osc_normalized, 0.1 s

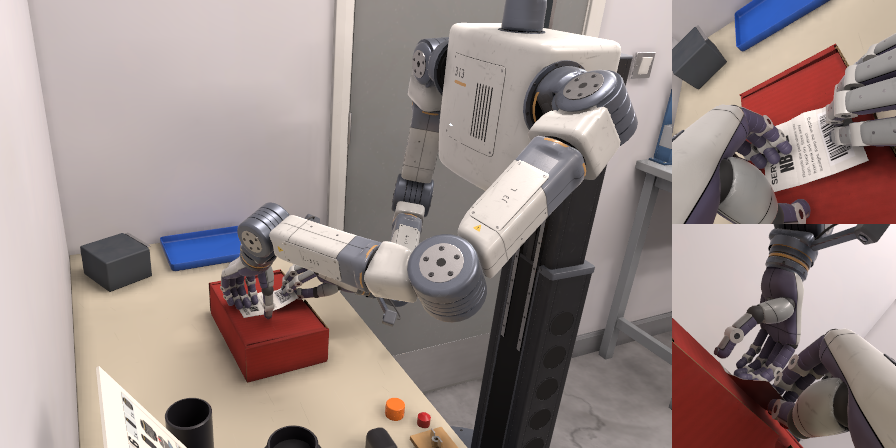R 446 -82 97, 82 -34 -47, 51 5 86, 0, tips 15 40 124, 21 52 125, 4 51 125, -12 47 121, -27 49 110. L 513 -56 92, -11 7 -99, -25 96 10, 46, tips 15 -16 124, 21 -78 125, 4 -75 124, -12 -78 122, -27 -81 109. Base. Camera 754 904 710, -34 -84 -41, -93 36 4

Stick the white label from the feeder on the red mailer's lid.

[0.000, 0.000, 0.000, 0.000, 0.000, 0.000, 1.00, 0.000, 0.000, 0.000, 0.000, 0.000, 0.000, 0.000, 0.000, 0.000, 0.000, 0.000, 0.000, 0.000, 0.000, 0.000, 0.000, -0.002, -0.003, 0.000, 0.000, 0.000, 0.01, 0.000, 0.000, 0.000, 0.000, 0.000, 0.000, 0.000, 0.000, 0.000, 0.000, 0.000, 0.000, 0.000, 0.000, 0.000, 0.000, 0.000, 0.000]
